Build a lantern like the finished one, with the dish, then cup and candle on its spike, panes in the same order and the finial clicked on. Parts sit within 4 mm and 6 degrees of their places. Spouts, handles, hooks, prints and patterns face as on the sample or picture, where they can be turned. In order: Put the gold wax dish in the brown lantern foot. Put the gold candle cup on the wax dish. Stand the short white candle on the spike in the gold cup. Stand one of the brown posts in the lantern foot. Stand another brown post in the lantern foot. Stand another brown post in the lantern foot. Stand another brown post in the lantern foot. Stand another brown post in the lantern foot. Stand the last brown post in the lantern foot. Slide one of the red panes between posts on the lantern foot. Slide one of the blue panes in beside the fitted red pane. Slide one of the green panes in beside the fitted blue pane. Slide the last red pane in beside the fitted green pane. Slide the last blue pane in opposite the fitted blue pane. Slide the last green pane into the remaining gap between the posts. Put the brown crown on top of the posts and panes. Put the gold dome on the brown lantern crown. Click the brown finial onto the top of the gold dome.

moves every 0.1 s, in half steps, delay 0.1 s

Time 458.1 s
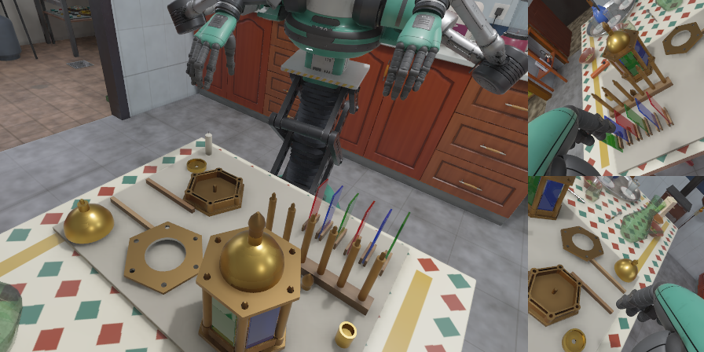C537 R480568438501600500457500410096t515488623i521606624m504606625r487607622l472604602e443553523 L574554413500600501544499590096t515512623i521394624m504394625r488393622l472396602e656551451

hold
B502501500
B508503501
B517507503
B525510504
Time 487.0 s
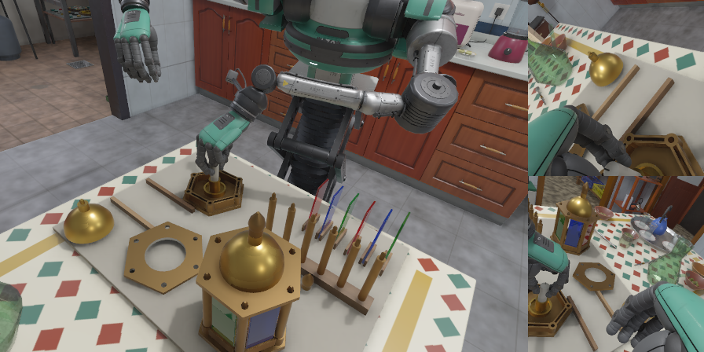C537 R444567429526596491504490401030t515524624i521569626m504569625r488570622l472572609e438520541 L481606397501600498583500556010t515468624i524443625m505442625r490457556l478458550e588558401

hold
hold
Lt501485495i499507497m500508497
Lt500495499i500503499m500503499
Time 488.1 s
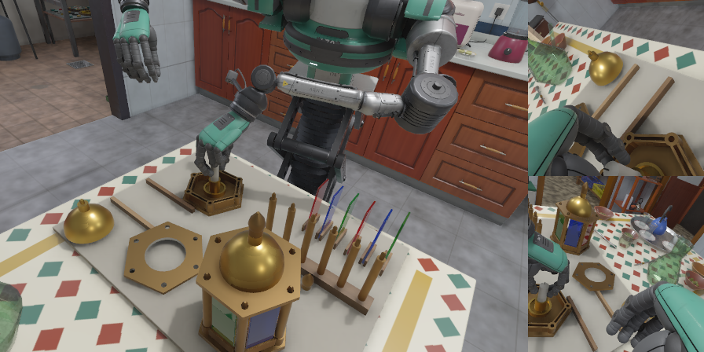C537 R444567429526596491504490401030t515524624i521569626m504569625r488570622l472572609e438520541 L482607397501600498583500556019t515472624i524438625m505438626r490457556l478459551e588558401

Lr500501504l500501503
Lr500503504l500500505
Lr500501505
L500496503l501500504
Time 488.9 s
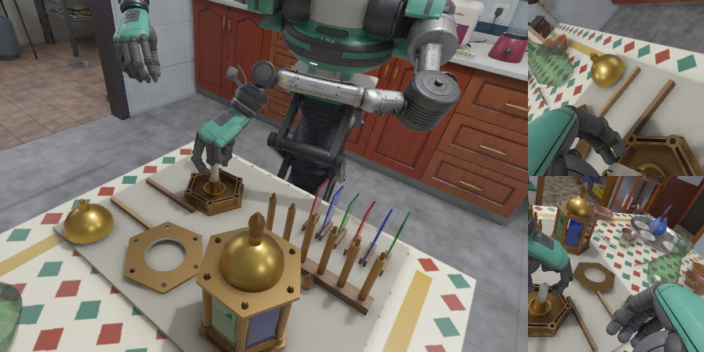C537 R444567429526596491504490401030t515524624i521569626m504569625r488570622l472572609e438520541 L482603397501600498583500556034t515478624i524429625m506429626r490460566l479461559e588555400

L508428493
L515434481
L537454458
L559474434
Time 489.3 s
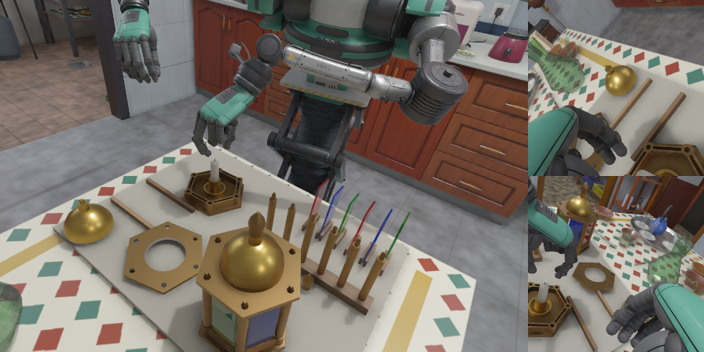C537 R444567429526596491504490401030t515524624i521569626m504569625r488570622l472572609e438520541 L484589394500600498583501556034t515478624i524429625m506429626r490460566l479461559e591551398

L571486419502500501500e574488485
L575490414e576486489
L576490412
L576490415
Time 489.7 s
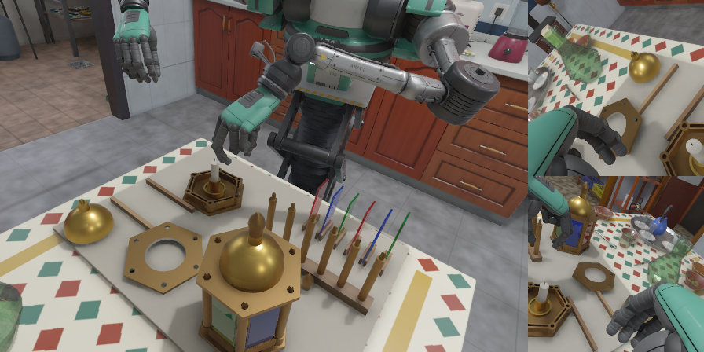C537 R444567429526596491504490401030t515524624i521569626m504569625r488570622l472572609e438520541 L496587380500600499583500556034t515478624i524429625m506429626r490460566l479461559e602549396

L571490419
L564492428502500501500
L543500450
L524508473
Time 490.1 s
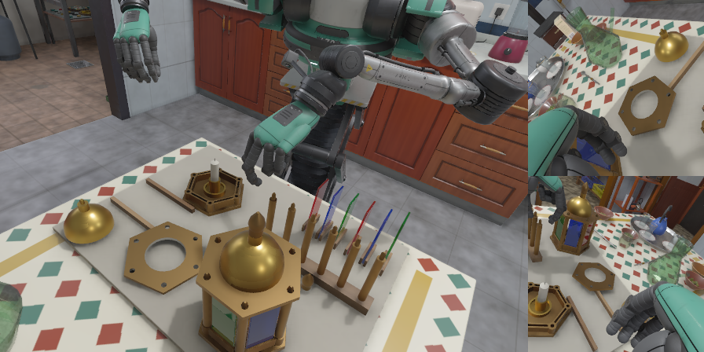C537 R444567429526596491504490401030t515524624i521569626m504569625r488570622l472572609e438520541 L511585363500600500583500556034t515478624i524429625m506429626r490460566l479461559e614548396

L508506491
hold
hold
hold
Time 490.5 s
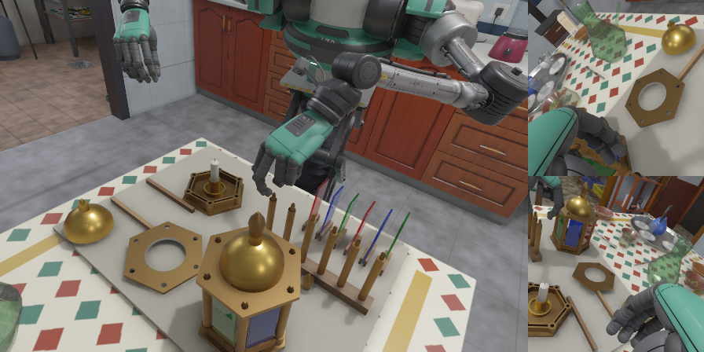C537 R444567429526596491504490401030t515524624i521569626m504569625r488570622l472572609e438520541 L514586360500600500583500556034t515478624i524429625m506429626r490460566l479461559e616548396

L499510502t500497500i500503500m500504500
L499522502t500495500i500505500m500506500
L499540502t500495500i500505500m500506500
L497550500t500495500i500505500m500506500e500512503
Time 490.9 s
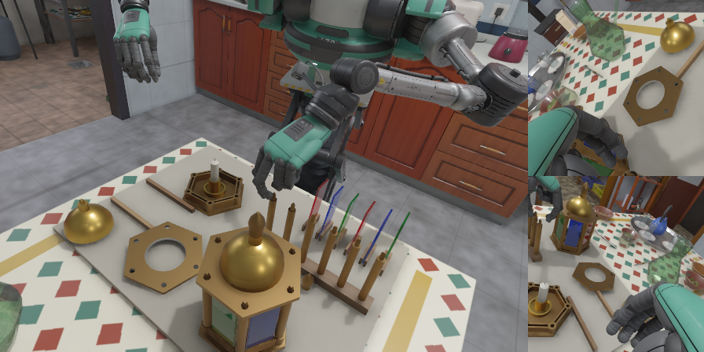C537 R444567429526596491504490401030t515524624i521569626m504569625r488570622l472572609e438520541 L514590360500600500583500556025t515473624i524434625m506434626r490460566l479461559e616550397

L499546502t500496500i500505500m500506500
L500530500t500496500i500505500m500506500
L500514500t500496500i500505500m500506500
L500504500t500495500i500505500m500506500
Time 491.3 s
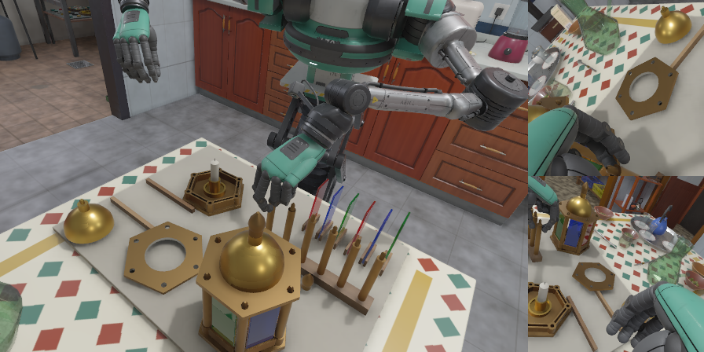C537 R444567429526596491504490401030t515524624i521569626m504569625r488570622l472572609e438520541 L513597360500600500583500556015t515469624i524439626m506441626r490460566l479461559e616551397

Lt500495500i500506500m500506499
Lt500500499i500506500m500501499
Li500506500
Lt500495499i499502499m500503499
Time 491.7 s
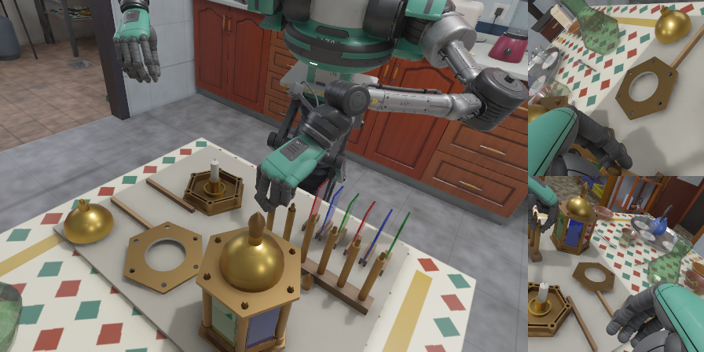C537 R444567429526596491504490401030t515524624i521569626m504569625r488570622l472572609e438520541 L513597360500600500583500556009t515468624i524446626m506444626r490460566l479461559e616551397

Lt501489498i499502498m500506498r500500498l500500498
L502488501t501486497i499502498r500500497
L500474500t501488497r500500497l501500497
L499452502t500490497i499505498m499506497r500500497
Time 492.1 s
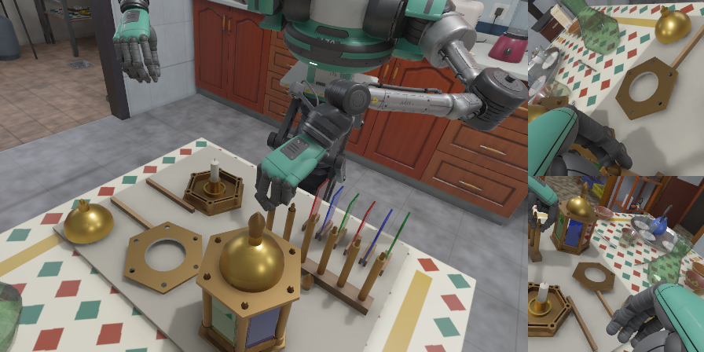C537 R444567429526596491504490401030t515524624i521569626m504569625r488570622l472572609e438520541 L513596360500600500583500556006t515466624i524444625m507445626r490460564l479461558e616551397

L492442507501502498500r500500497l501499498
L471448517t500490497m499507497r500500497l500500498
L448466530
L426482543r500500497l500500498
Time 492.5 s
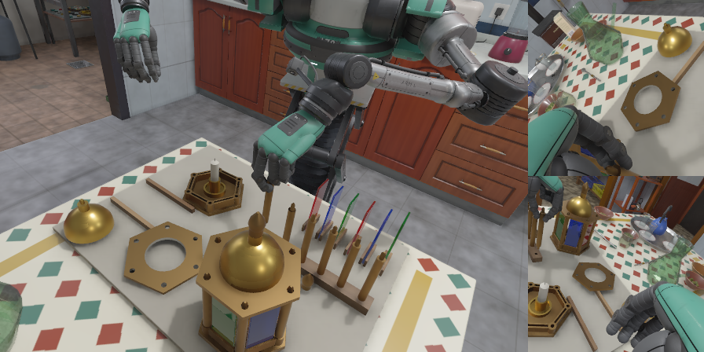C537 R444567429526596491504490401030t515524624i521569626m504569625r488570622l472572609e438520541 L510586362500600500583500555006t516466624i524445625m506445626r490460560l479460555e614548396

L413492550
L408496554r500499498l500499498e418494503
L406496555500498500500e417490507
L409496558t500489496r500499499l500499498
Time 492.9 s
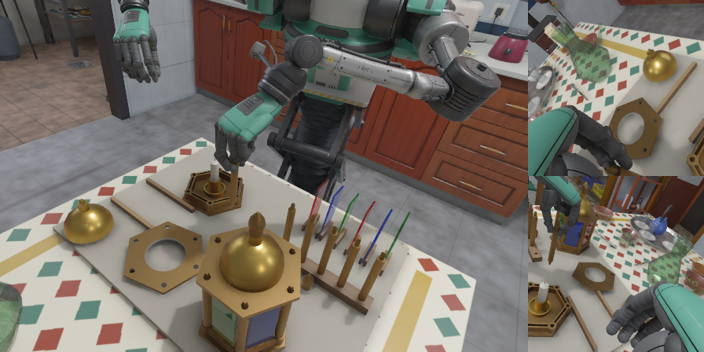C537 R444567429526596491504490401030t515524624i521569626m504569625r488570622l472572609e438520541 L492584372501600500583499555006t516466624i524445625m506445626r490460558l479460553e599547396

L414496564t500488496r499499499
L425496573i499505498m500507497l500499499
L436496582r500499499
L453496590r500499499
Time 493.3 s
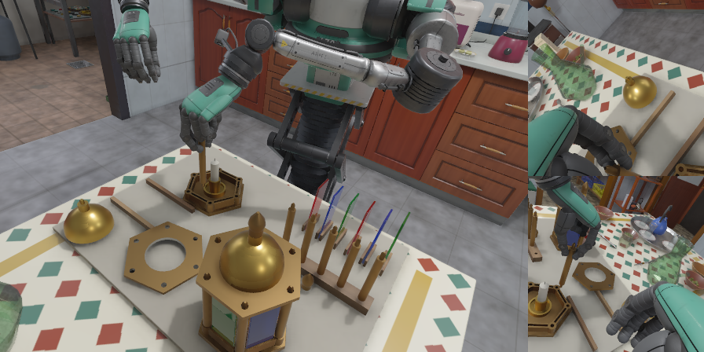C537 R444567429526596491504490401030t515524624i521569626m504569625r488570622l472572609e438520541 L475584386501600500583499556006t516465624i524445625m506445626r490459557l478458551e582546399

L468498590r500498499e463496514
L482510573
L491520549t500487496i498506498m499508496
L498528524
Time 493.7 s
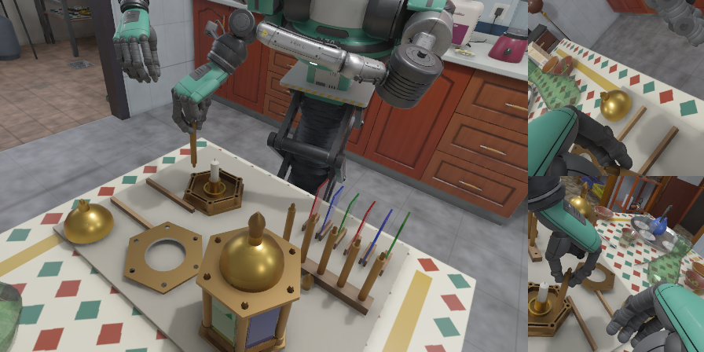C537 R444567429526596491504490401030t515524624i521569626m504569625r488570622l472572609e438520541 L469585403500600500583500556006t516465624i524445625m506445626r490457556l478458551e574547402

L501528508
L502518501
hold
hold
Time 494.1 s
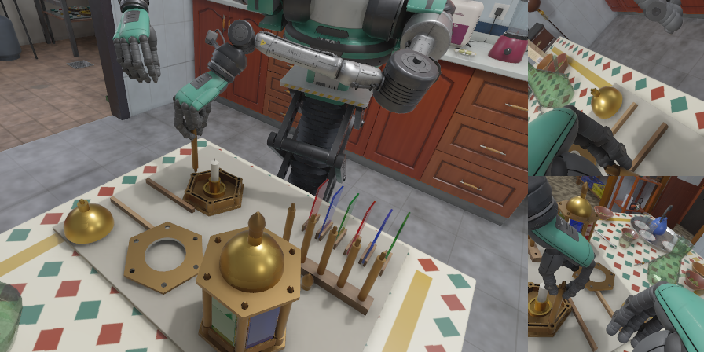C537 R444567429526596491504490401030t515524624i521569626m504569625r488570622l472572609e438520541 L469589404500600500583500556005t516465624i524445625m506445626r490457556l478458551e574549403

L497504503497500500500
L495508503494500501500
L495512503
L499510502497500500500
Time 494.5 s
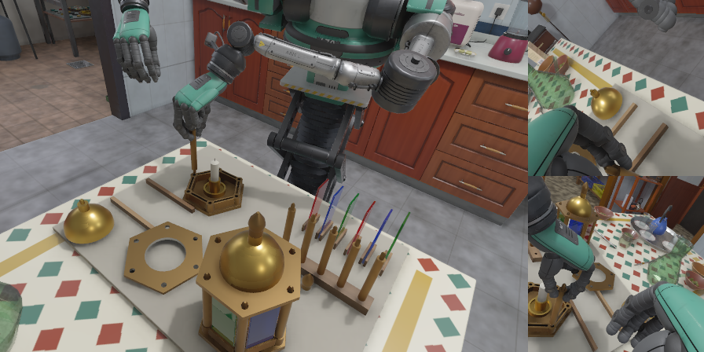C537 R444567429526596491504490401030t515524624i521569626m504569625r488570622l472572609e438520541 L468590405500600498583501556005t516465624i524445625m506445626r490457556l478458551e574549403

hold
hold
L501500498
Lt499487496
hold
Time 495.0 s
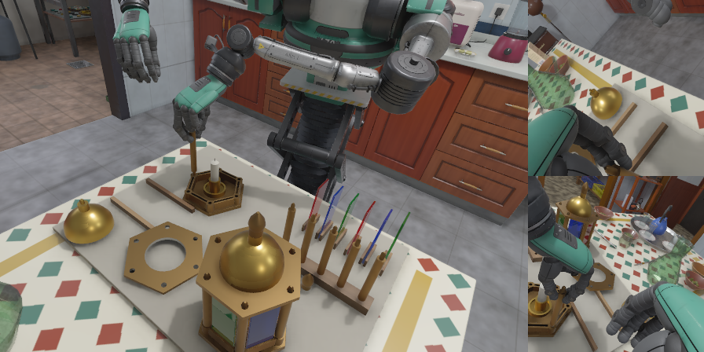C537 R444567429526596491504490401030t515524624i521569626m504569625r488570622l472572609e438520541 L468591405500600497583502556005t516465624i524445625m506445626r490457556l478458551e574550403

hold
L500504500
L499512502
L500516503
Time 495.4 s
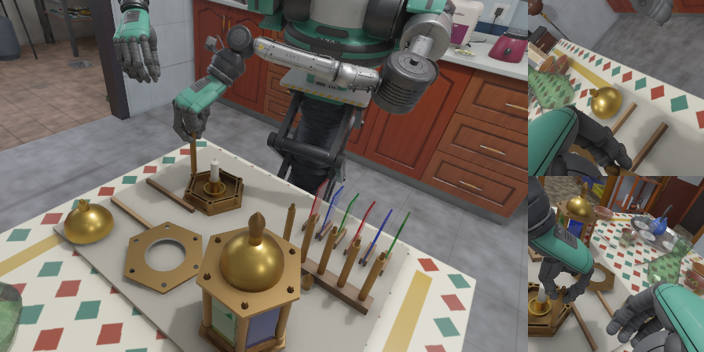C537 R444567429526596491504490401030t515524624i521569626m504569625r488570622l472572609e438520541 L468592405500600497583502556005t515465624i524445625m506445626r490457556l478458551e574550404

L500514503
L500508500
hold
hold
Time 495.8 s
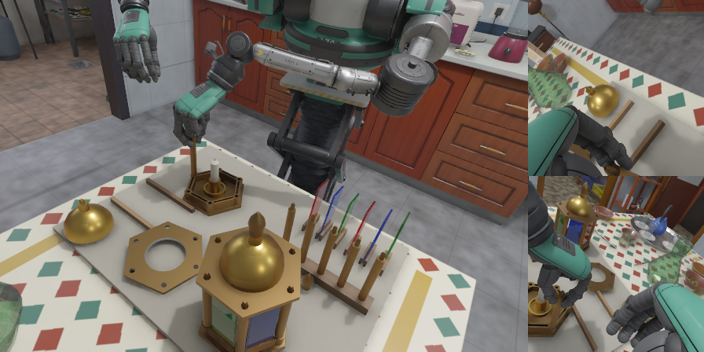C537 R444567429526596491504490401030t515524624i521569626m504569625r488570622l472572609e438520541 L468595405500600497583502556005t515465624i524445625m506445626r490457556l478458551e574551404

hold
Lt499493498i499503499m500504498
Lt501500500i500500501m500501500
Lt500501500i500499500m500499500
Lt500501500i500498500m500498500
Lt500502500m500497500
Lt500502500i500497500m500497500
Lt500508500i500491500m500490500r500502503l501502502
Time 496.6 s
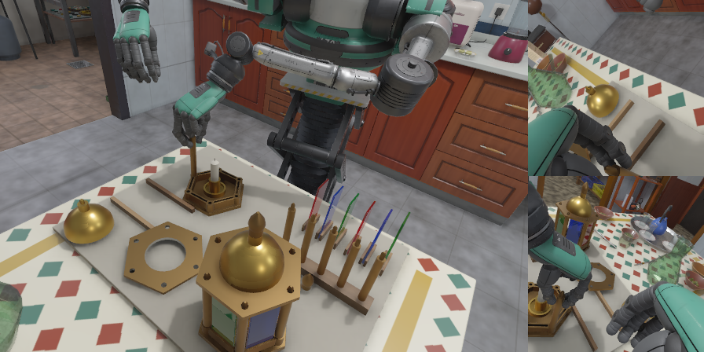C537 R444567429526596491504490401030t515524624i521569626m504569625r488570622l472572609e438520541 L468595405500600497583502556011t515468625i524443626m506442626r490457556l478458551e574551404

Lt500510500i500487500m500487500r500503504l501503503
Lt500507500r500502507l500502505
hold
Lr500500504l500500503
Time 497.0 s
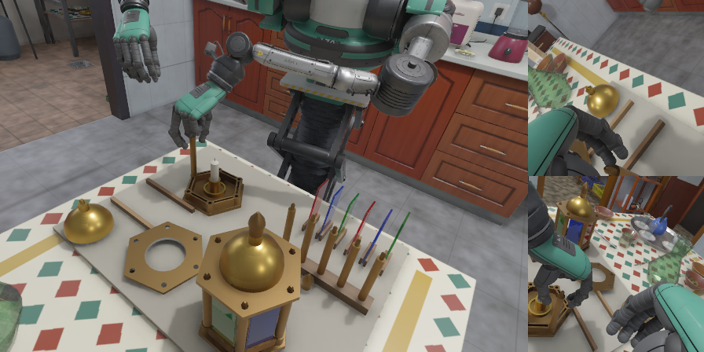C537 R444567429526596491504490401030t515524624i521569626m504569625r488570622l472572609e438520541 L468595405500600497583502556031t515477625i524431626m506430626r490460560l479461554e574551404

hold
Lr500500502l501500502
Lr500500502
L502492501l500500502
L502480501
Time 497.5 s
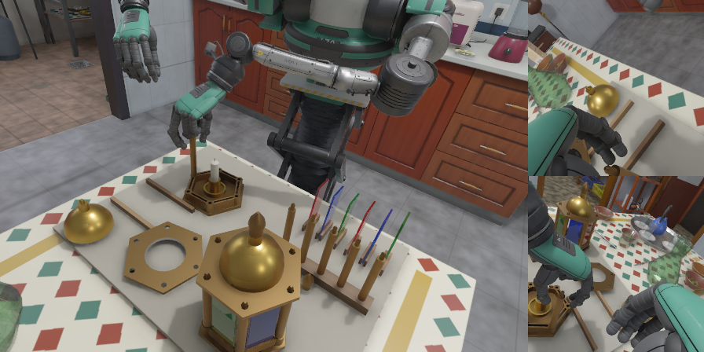C537 R444567429526596491504490401030t515524624i521569626m504569625r488570622l472572609e438520541 L468595405500600497583502556034t515478625i524430626m506429626r490460566l479461558e574551404

L500464500l500500501
L500448500
L503436500
L505434497e499464492
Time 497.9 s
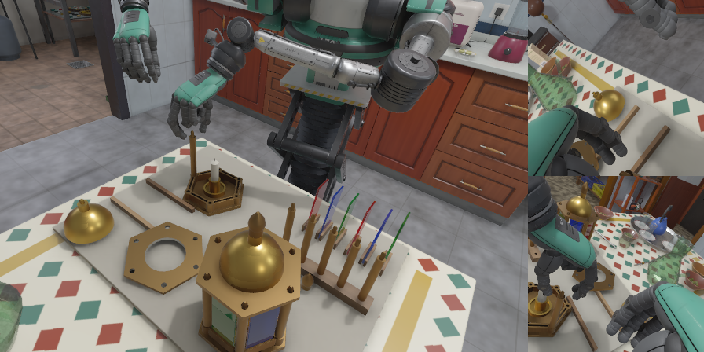C537 R444567429526596491504490401030t515524624i521569626m504569625r488570622l472572609e438520541 L468587405500600497583502556034t515478625i524430626m506429626r490460566l478461560e573549403

L519446482
L539468465
L557492446
L570504433
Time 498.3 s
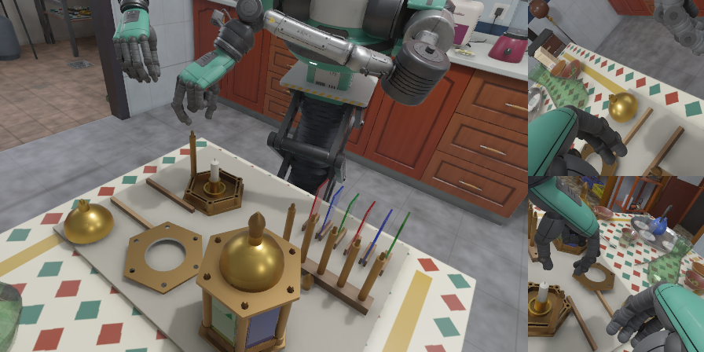C537 R444567429526596491504490401030t515524624i521569626m504569625r488570622l472572609e438520541 L473577400500600497583502556034t515478625i524430626m506429626r490460566l478461560e576544401

L578510426
L580510426503500500500e585506481
L578510426e581502486
L578510426e577502491
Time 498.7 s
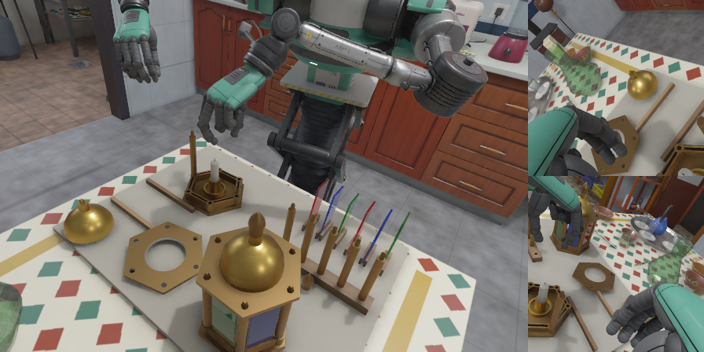C537 R444567429526596491504490401030t515524624i521569626m504569625r488570622l472572609e438520541 L489579385500600498583501556034t515478625i524430626m506429626r490460566l478461560e592546396

L578512426e575504496
L579510425
L579510425
L580512426
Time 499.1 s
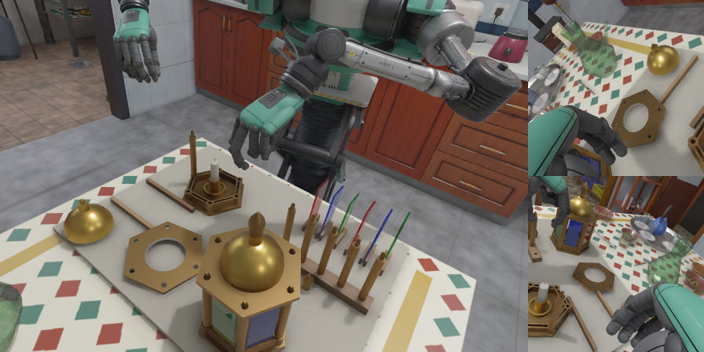C537 R444567429526596491504490401030t515524624i521569626m504569625r488570622l472572609e438520541 L505582370500600499583501556034t515478625i524430626m506429626r490460566l478461560e608546395

L574510431503500500500
L567508436
L550508451
L531514471
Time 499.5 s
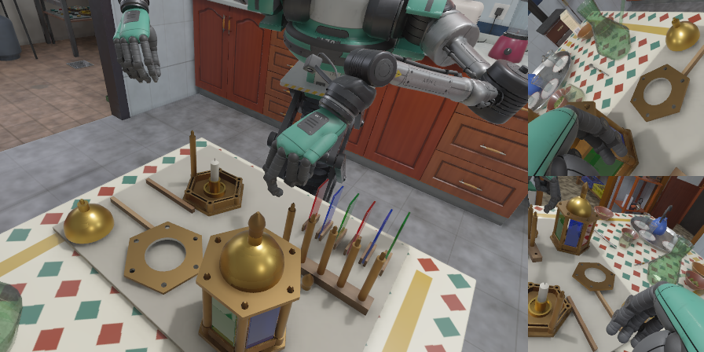C537 R444567429526596491504490401030t515524624i521569626m504569625r488570622l472572609e438520541 L521584355500600500583500556034t515478625i524430626m506429626r490460566l478461560e621547397

L513510487
L505506497
hold
hold
hold
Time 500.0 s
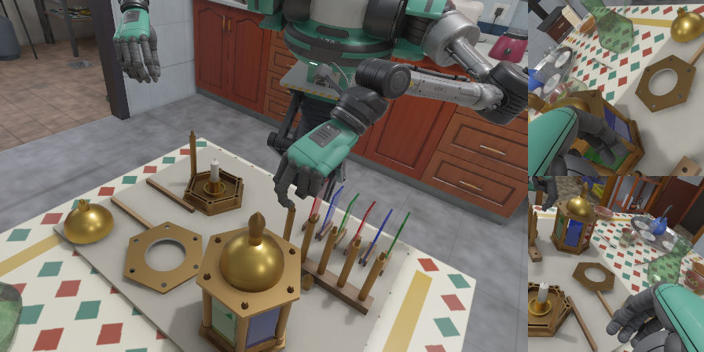C537 R444567429526596491504490401030t515524624i521569626m504569625r488570622l472572609e438520541 L523586353500600500583500556034t515478625i524430626m506429626r490460566l478461560e622548397

hold
hold
L499500502
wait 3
L497508500t500494500i500506500m500506500e500496500
L497522500
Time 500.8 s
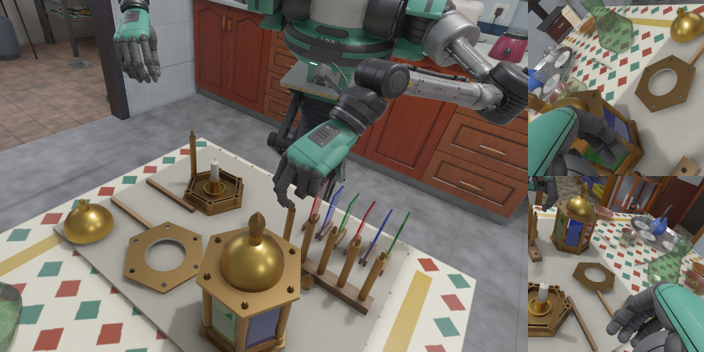C537 R444567429526596491504490401030t515524624i521569626m504569625r488570622l472572609e438520541 L522586354500600500583500556033t515477625i524430626m506429626r490460566l478461560e622548397

L497538500t500494500i500506500m500507500
L498552499t500495500i500506500m500507500
L498546499t500495500i500506500m500507499
L500532500t500495500i500506500m500507499
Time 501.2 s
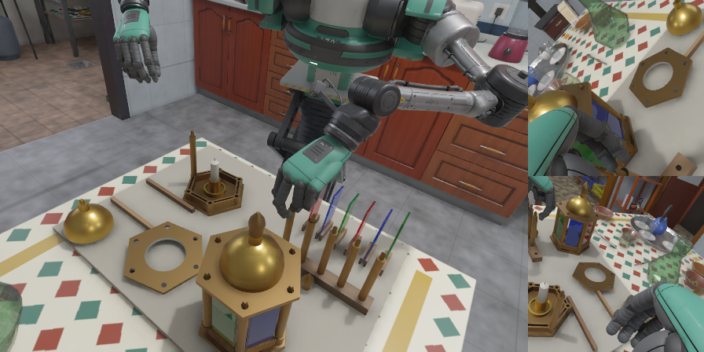C537 R444567429526596491504490401030t515524624i521569626m504569625r488570622l472572609e438520541 L522595353500600500583500556017t515470625i524438626m506438626r490460566l478461560e621549398

L500516500t500495500i500506500m500506500
Lt500495500i500507500m500505500
Lt500498499i500504499m500501499
Lt500493498i499503498m500502498r500500499l500500499
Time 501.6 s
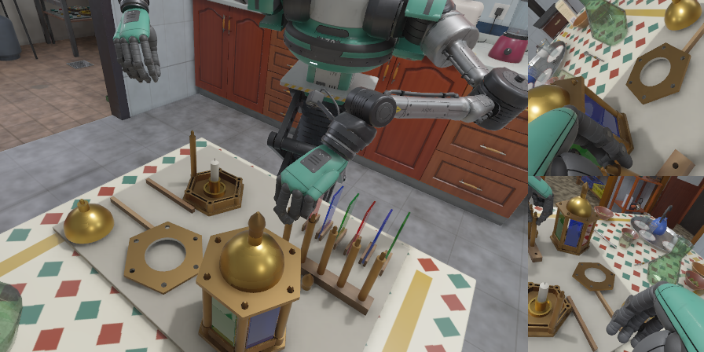C537 R444567429526596491504490401030t515524624i521569626m504569625r488570622l472572609e438520541 L522597353500600500583500556007t515467625i524444627m506444626r490460566l478461560e621551398

Lt501488496i498504498m500504498r500500497l501500498
Lm500504498l501499497
L502496501t501491497i499505498r500500497
L502486501r500500497l501500497
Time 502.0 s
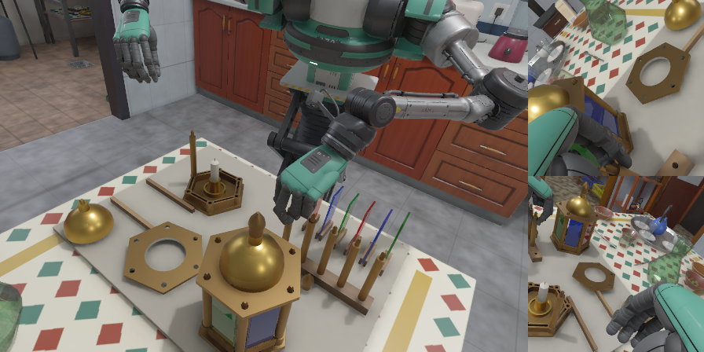C537 R444567429526596491504490401030t515524624i521569626m504569625r488570622l472572609e438520541 L522598353500600500583500556006t515465624i524444626m506444625r490460563l479460557e621551398

L500470500r500500497l500500498
L499450502
L497438507r500500497l500500498
L483446527
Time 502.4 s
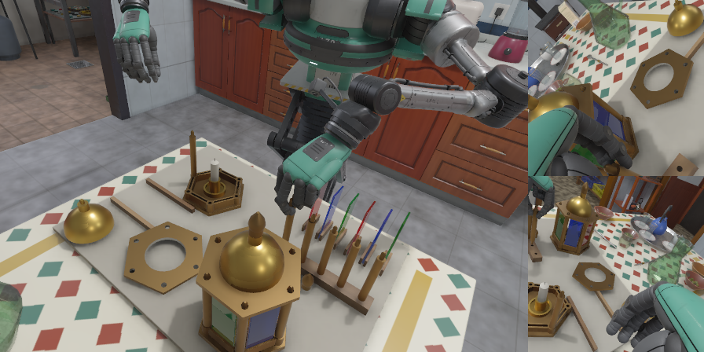C537 R444567429526596491504490401030t515524624i521569626m504569625r488570622l472572609e438520541 L521589354500600500583500556006t515465624i524444625m506444625r490460560l479460554e621548397

L468462549r500499497l500499498e485486493
L451480571e475492493
L441490586e465500492
L437496593t502490497r499499499l500499499e455506495
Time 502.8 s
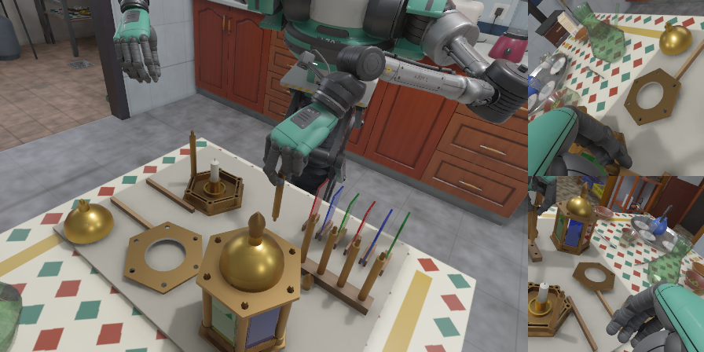C537 R444567429526596491504490401030t515524624i521569626m504569625r488570622l472572609e438520541 L514584365500600500583500556006t515465624i524444625m506444625r490459557l478459552e619547396

L437498593t502489497i498506498m500505498e450506495
L436496592t502488496m500506497r500499499l500499499e443504497
L437498593t502489497m500505498r500499499e436504500
L437494593t501491497i499505498m499504498
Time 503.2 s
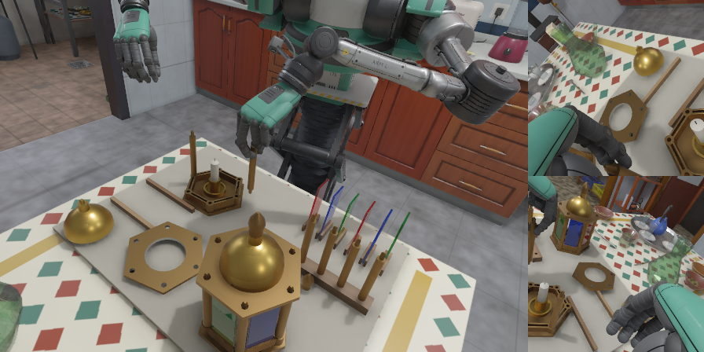C537 R444567429526596491504490401030t515524624i521569626m504569625r488570622l472572609e438520541 L499583386500600500583500556006t515465624i524444626m507444625r490458556l478458551e605548395

L437496593i499506498m499505498
L437496593r500499500
L439498587i499505498m500504498
L452512569
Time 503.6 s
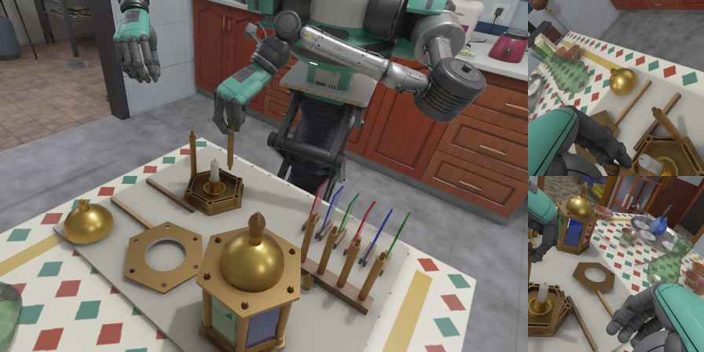C537 R444567429526596491504490401030t515524624i521569626m504569625r488570622l472572609e438520541 L488582403500600500583500556006t515465624i524444626m506445625r490457556l478458551e594549397

L465528549
L483534525e481510508
L495530509
L500518500
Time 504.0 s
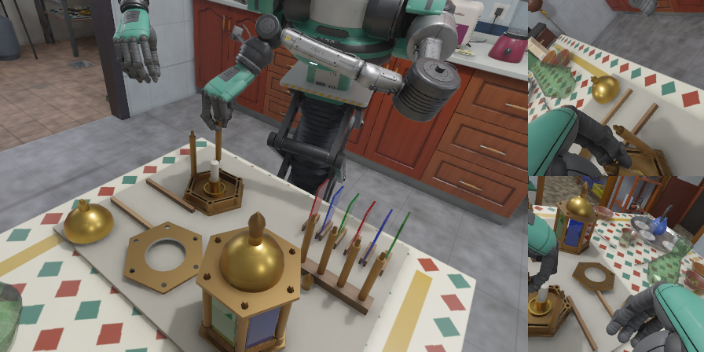C537 R444567429526596491504490401030t515524624i521569626m504569625r488570622l472572609e438520541 L482588412500600499583500556006t515465624i524444625m506444625r490457556l478458551e584551399

hold
hold
hold
L503504503
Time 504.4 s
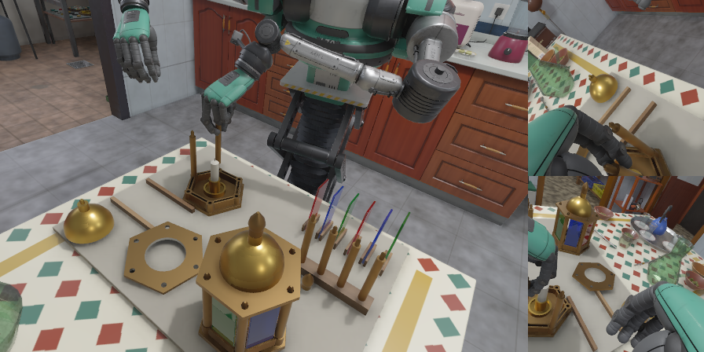C537 R444567429526596491504490401030t515524624i521569626m504569625r488570622l472572609e438520541 L482589412500600500583501556006t515465624i524444625m506444625r490457556l478458551e585552400

L505510507499500502500
L503514505
L500512503
hold
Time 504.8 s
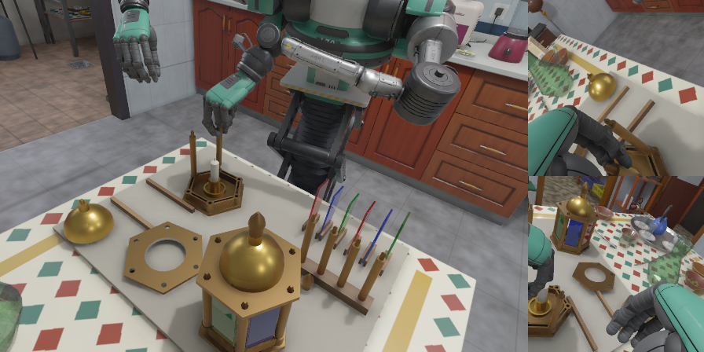C537 R444567429526596491504490401030t515524624i521569626m504569625r488570622l472572609e438520541 L482591413499600499583501556006t515465624i524444625m506444625r490457556l478458551e585553400

hold
hold
L502504501498500499500
L500512500
L500516500497500500500
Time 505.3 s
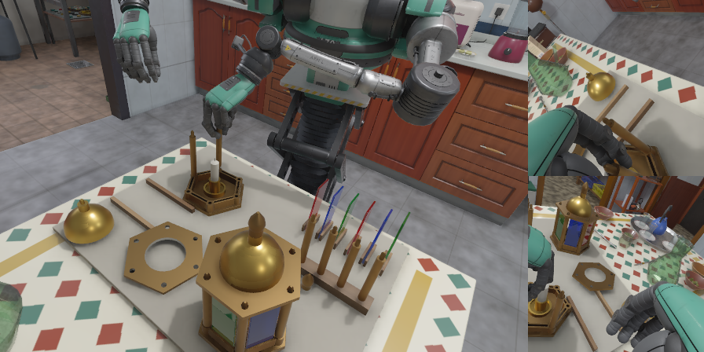C537 R444567429526596491504490401030t515524624i521569626m504569625r488570622l472572609e438520541 L482593413499600498583501556006t515465624i524444625m506444625r490457556l478458551e585553400

L500514500
L502508501
hold
hold
